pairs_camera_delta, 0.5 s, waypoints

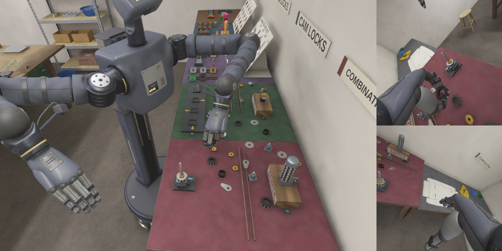R -276 163 562, 5 75 66, 85 32 -43, 96, tips 15 -12 123, 21 106 124, 4 106 125, -13 107 122, -28 104 102. L 91 59 871, 5 75 66, 41 -62 67, 31, tips 15 -25 124, 24 -71 125, 6 -71 125, -10 -42 56, -22 -41 51. Camera 753, -5 -75 -66

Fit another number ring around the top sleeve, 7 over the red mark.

R: position x=+0 y=+0 z=+0 thumb thumb_x=+0 thumb_y=+0 thumb_z=+0 ring ring_x=+0 ring_y=+0 ring_z=+0 | L: position x=-123 y=+33 z=-115 rotation rx=+0.0 ry=-1.9 rz=-1.5 grip=-14 thumb thumb_x=+1 thumb_y=-12 thumb_z=-3 index index_x=-1 index_y=+6 index_z=-1 middle middle_x=+0 middle_y=+6 middle_z=-1 ring ring_x=+0 ring_y=+1 ring_z=+0 little little_x=+1 little_y=+1 little_z=+1
